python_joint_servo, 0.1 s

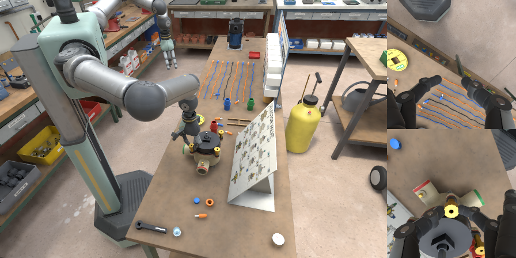R joints 96 61 -115 119 -71 -7 24, 421 -311 154, 0 0 -100, -53 85 0, 18, tips 0 -19 143, 23 89 140, 0 17 145, -23 85 142. L joints 121 56 -122 120 -77 11 61, 455 302 286, 0 1 -100, -1 100 1, 32, tips 0 26 145, 23 -103 129, 0 -24 147, -23 -100 131. Torso joints 819. Base. Camera 270 -1000 857, 18 74 -65, 96 -27 -5
right.servo_j([1.671, 1.067, -2.010, 2.080, -1.236, -0.124, 0.426])
right.gripper.move(0.018)
right.move_thumb(0.000, -0.019, 0.143)
right.move_index(0.023, 0.089, 0.140)
right.move_middle(0.000, 0.017, 0.145)
right.move_ring(-0.023, 0.085, 0.142)
left.servo_j([2.117, 0.976, -2.133, 2.094, -1.342, 0.200, 1.062])
left.gripper.move(0.032)
left.move_thumb(0.000, 0.026, 0.145)
left.move_index(0.023, -0.103, 0.129)
left.move_middle(0.000, -0.024, 0.147)
left.move_ring(-0.023, -0.100, 0.131)
torso.move(0.819)
base.move(0.000, 0.000, 0.000)

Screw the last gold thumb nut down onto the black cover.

right.servo_j([1.667, 1.069, -2.004, 2.079, -1.239, -0.123, 0.481])
right.gripper.move(0.003)
right.move_thumb(0.000, 0.007, 0.130)
right.move_index(0.023, 0.088, 0.141)
right.move_middle(0.000, -0.023, 0.120)
right.move_ring(-0.023, 0.083, 0.143)
left.move_middle(0.000, -0.024, 0.146)
left.move_ring(-0.023, -0.103, 0.128)
